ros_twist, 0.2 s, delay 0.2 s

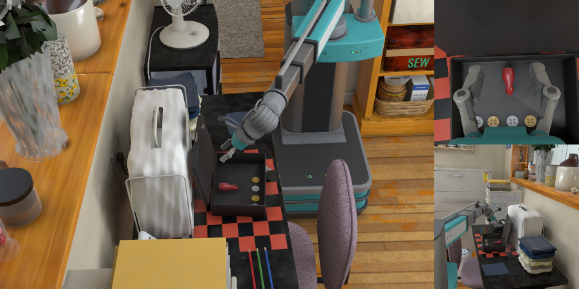R 714 -424 179, -3 -68 -73, -100 5 -1, 46. Camera 2024 -366 1431, -73 -4 -68, -1 100 -5

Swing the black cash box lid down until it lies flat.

twist: {linear: {x: 0.003, y: 0.002, z: -0.006}, angular: {x: 0.01, y: 0.00, z: 0.00}}
gripper: {position: 0.046}
